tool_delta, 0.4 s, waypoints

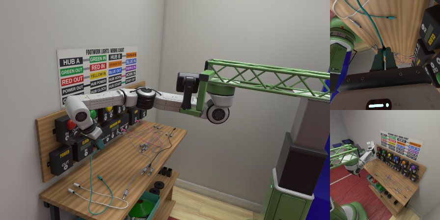R -261 521 910, 26 87 41, -85 0 53, 11. Base. Camera 753, 3 33 94, 100 -9 0

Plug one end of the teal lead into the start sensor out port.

R469465447547496580489 B500500500
